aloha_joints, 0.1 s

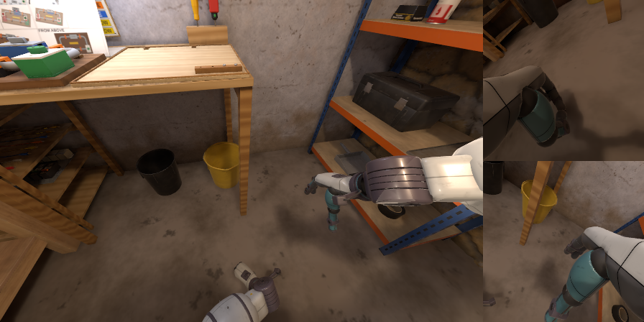R joints 3 106 18 144 44 -57 81, 556 -301 542, -14 0 -99, 99 0 -14, 119, tips 21 -14 152, 30 130 154, 6 130 155. L joints 50 8 -66 77 -27 -85 115, 487 -50 15, 0 0 -100, -72 -70 0, 0, tips 24 -49 133, 28 -66 135, 9 -56 81. Torso joints 95. Base. Head -8 45. Camera 326 -11 1018, 70 -10 -71, -14 -99 0
[0.877, 0.143, -1.153, 1.341, -0.478, -1.489, 2.010, 0.00, 0.024, -0.049, 0.133, 0.028, -0.066, 0.135, 0.009, -0.056, 0.081, 0.059, 1.846, 0.309, 2.510, 0.765, -0.991, 1.410, 1.00, 0.021, -0.014, 0.152, 0.030, 0.130, 0.154, 0.006, 0.130, 0.155, 0.095, 0.000, 0.000, 0.000, -0.136, 0.784]

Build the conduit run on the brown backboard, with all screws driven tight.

[0.873, 0.152, -1.148, 1.380, -0.478, -1.513, 1.994, 0.00, 0.024, -0.051, 0.131, 0.028, -0.064, 0.134, 0.009, -0.056, 0.081, 0.059, 1.846, 0.309, 2.511, 0.764, -0.991, 1.410, 1.00, 0.021, -0.014, 0.152, 0.030, 0.130, 0.154, 0.006, 0.130, 0.155, 0.095, 0.000, 0.000, 0.000, -0.136, 0.784]
